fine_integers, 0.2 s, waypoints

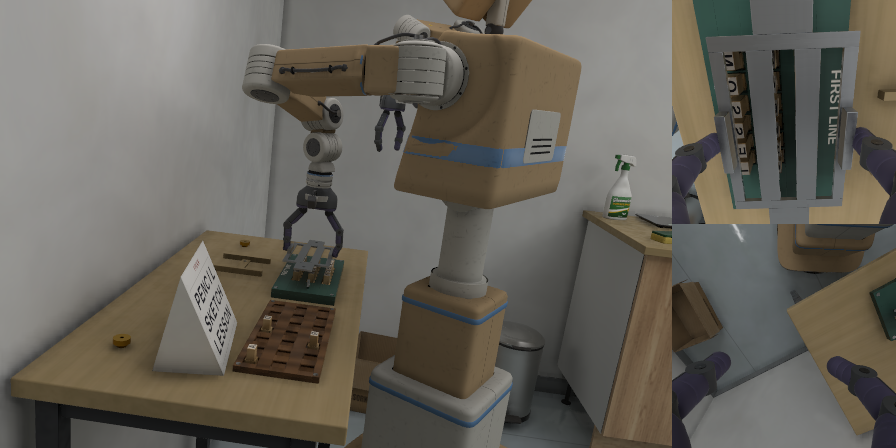R 353 -206 307, 0 0 -100, 0 100 0, 75, tips 0 -50 146, 0 42 147. L 310 146 79, 1 0 -100, 85 52 1, 97, tips 0 59 146, 0 -55 147. Base. Camera -463 1153 443, 56 -79 -23, -80 -59 11
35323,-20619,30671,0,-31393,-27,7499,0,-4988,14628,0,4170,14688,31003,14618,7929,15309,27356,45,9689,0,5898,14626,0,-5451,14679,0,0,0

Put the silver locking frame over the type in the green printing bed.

35347,-20641,30707,-6,-31402,-20,5738,0,-4182,14627,0,2960,14688,29622,14110,7076,15352,27435,-68,8168,0,4100,14726,0,-2621,14507,3,14,-6
